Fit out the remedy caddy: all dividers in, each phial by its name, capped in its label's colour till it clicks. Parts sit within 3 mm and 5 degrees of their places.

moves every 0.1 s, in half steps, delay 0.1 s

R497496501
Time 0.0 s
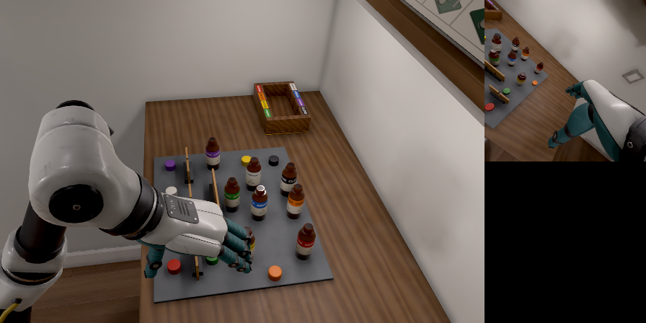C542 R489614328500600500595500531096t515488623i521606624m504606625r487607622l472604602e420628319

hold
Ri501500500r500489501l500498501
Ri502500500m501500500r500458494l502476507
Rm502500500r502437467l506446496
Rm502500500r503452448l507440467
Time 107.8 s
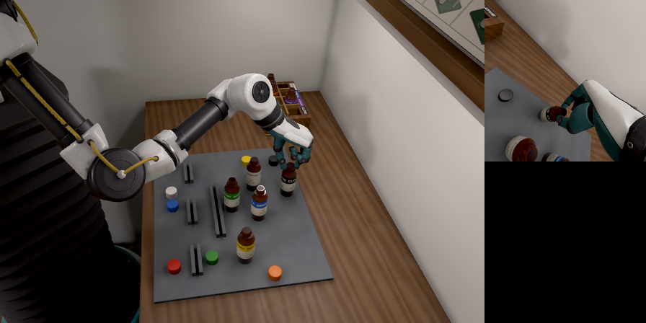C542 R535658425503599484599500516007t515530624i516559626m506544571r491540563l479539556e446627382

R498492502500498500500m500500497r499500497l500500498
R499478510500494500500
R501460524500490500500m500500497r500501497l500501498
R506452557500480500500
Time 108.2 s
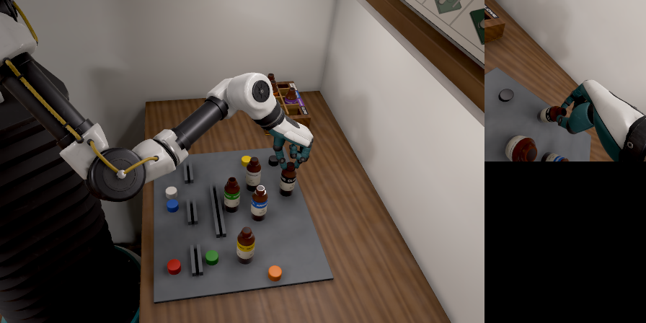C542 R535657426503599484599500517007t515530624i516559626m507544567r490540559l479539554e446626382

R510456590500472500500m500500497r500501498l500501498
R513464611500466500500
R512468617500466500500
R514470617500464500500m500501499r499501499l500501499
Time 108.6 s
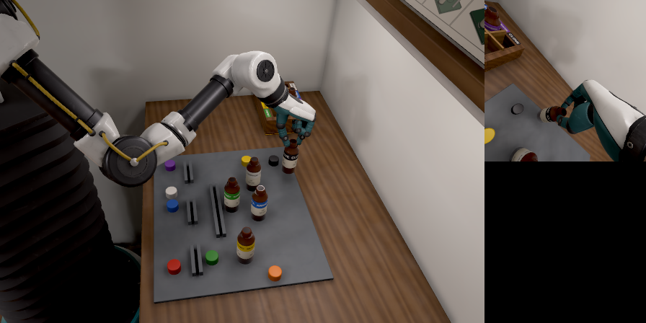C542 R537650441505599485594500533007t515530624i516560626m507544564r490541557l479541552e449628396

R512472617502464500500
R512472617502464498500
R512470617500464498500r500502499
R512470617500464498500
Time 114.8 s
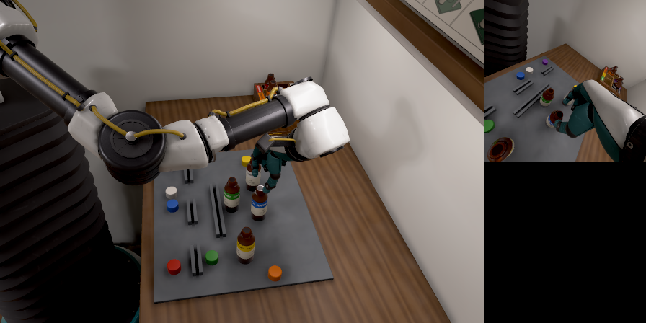C542 R516652405481598492459500591024t515520624i515574626m506543574r490540566l479539560e462599368

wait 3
R498514502t500505500i500495500
R498528502
R496532501t500505500i500495500
R496522499t500504500i500494500
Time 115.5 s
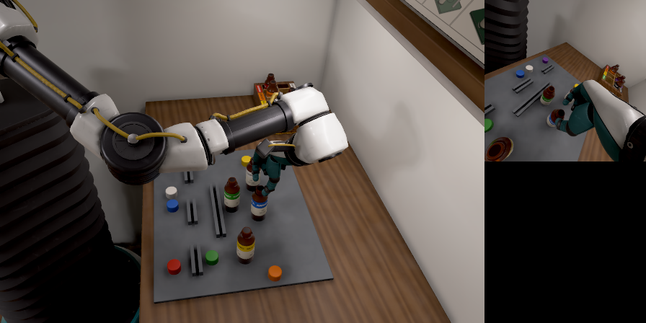C542 R516656405481598492460500591018t515524624i515570626m506543574r490540566l479539560e462601370

R496512499t500504500i500494500
Rt500504500i500494500
Rt499505500i500494500
R498496502t499505500i500494500
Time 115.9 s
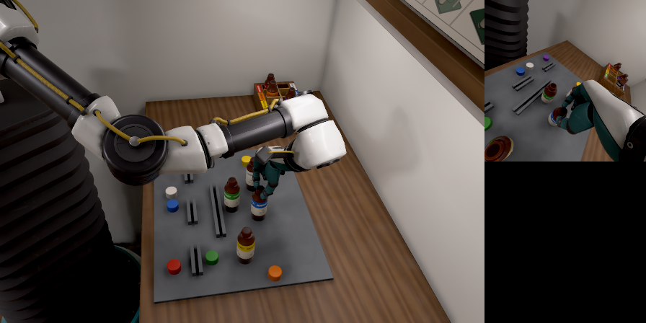C542 R516659405481598492460500591010t516529625i516563626m506543574r490540566l479539560e461602371

Rt500505500i500498500
Rt501504499i501494498
Rt501509497i502489496m500500497r500500497l500500498
Rt501513496i502485495
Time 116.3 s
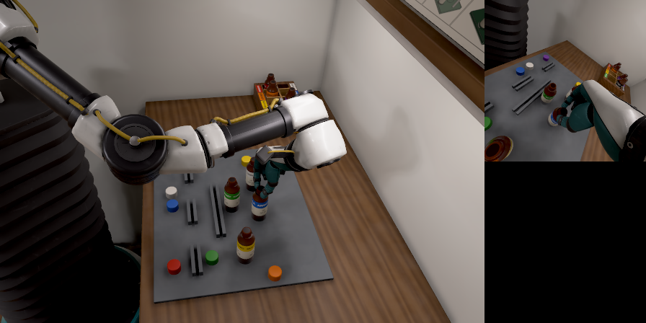C542 R516658405481598492460500591007t515530625i516561626m506543574r490540566l479539560e461602371

R496496501t501513496i502487496m500500497r500500497l501500497
R496488501500502500500t501514496i502487496m500500497r500500497
R497472504500506500500m500500497r500500497l501501497
R501458510500516500500m500500497r500500497
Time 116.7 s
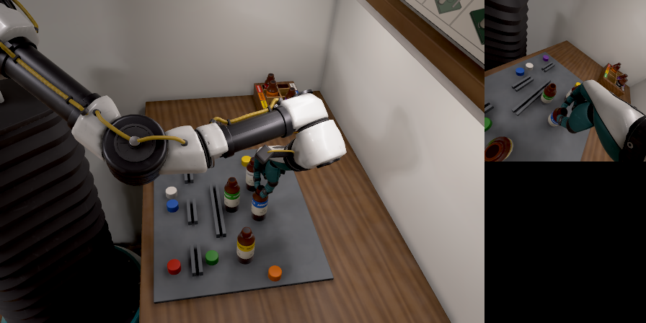C542 R516658405481598492460500592006t515531624i516560626m507544570r490540562l479539556e461602371

R507448521500526498500
R511444534500534500500m500500497r500501497l500500498
R516446545500538500500
R517452553500540500500t502514496m500500497r500501498l500500498
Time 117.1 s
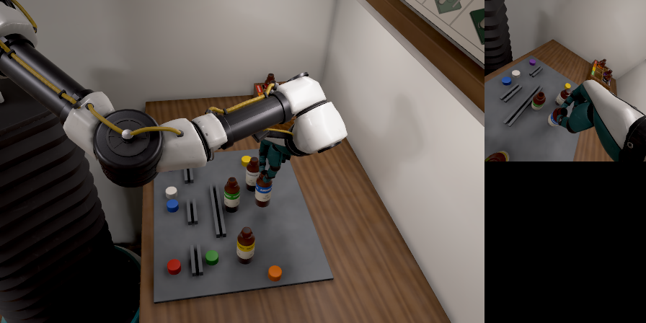C542 R518649410479598495477500597006t515531624i516560626m507544566r490540559l479540553e461597365

R521458555500540500500
R520462557502538500500m500501498r499501499l500501499
R522462558502538498500
R522464560500540498500
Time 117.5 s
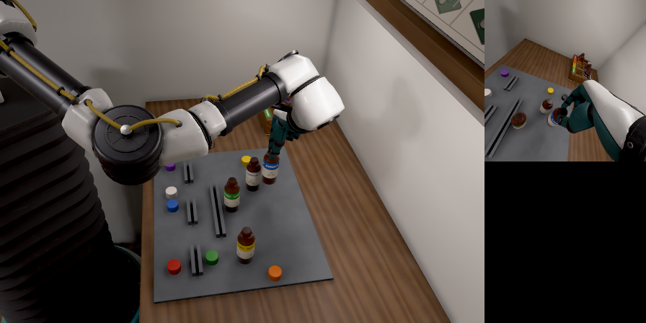C542 R523641421479598501504500600006t515531624i516560626m507544564r490541557l479540552e462594364

R522462558500540500500r500501499l500501499
R520464559502540500500
R520462559502540500500
R522464560500540498500
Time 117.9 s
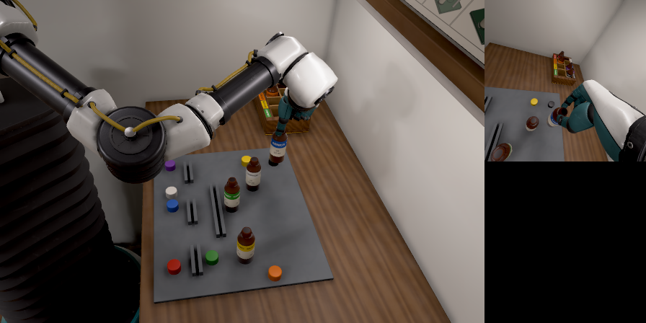C542 R527634433480598507530499595007t515531624i516560626m507545563r490542556l478541551e462596367

R522462558500540500500
R521466555500536500500
R517468551500534500500
R514472544500528498500
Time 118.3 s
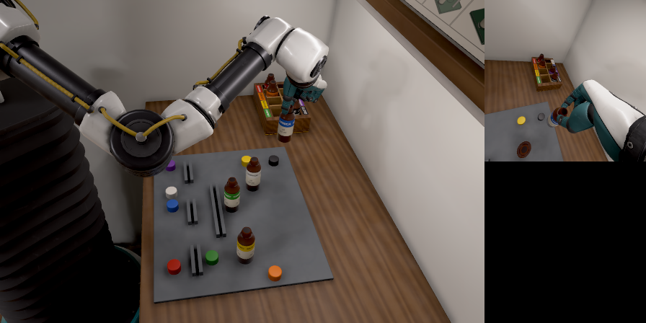C542 R532628444482598512554499584007t515531624i516560626m507545563r490542556l478541551e463602375

R509478534500522498500
R503484519500514500500
R499490508
hold
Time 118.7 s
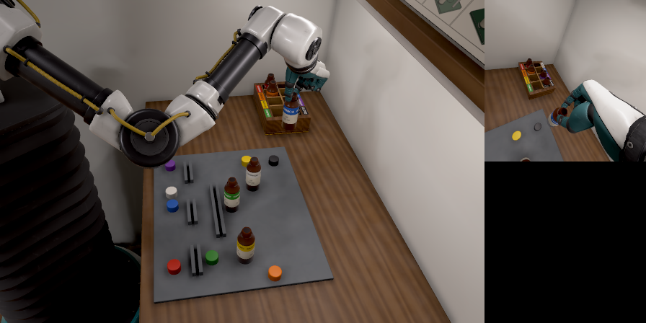C542 R534625450484598515565499576007t515531624i516560626m507545563r490542556l478541551e464607383

hold
hold
R498496500 B500500505
B500501519
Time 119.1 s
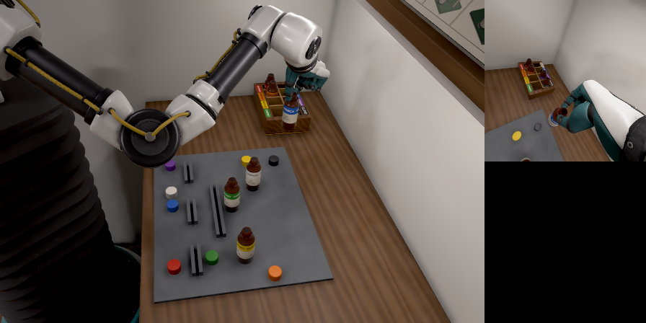C542 R534625450484598514565499576007t515531624i516560626m507545563r490542556l478541551e464607384

B499502537
B499503552
R495496503 B499502555
B499502549
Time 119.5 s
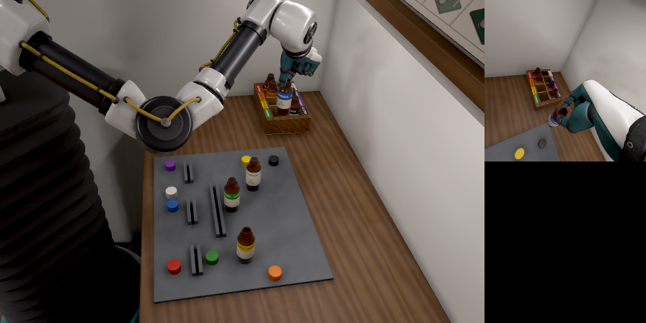C542 R531625469482598513556499583006t515531624i516560626m507545563r490542556l478541551e468607393

B499501533
hold
hold
hold
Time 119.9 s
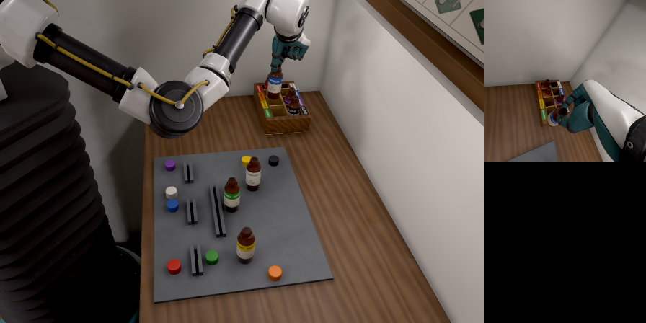C542 R527625483482598511549500587007t515531624i516560626m507545563r490542556l478541551e471607404

hold
hold
R504494520500504500500
R512494540500510500500
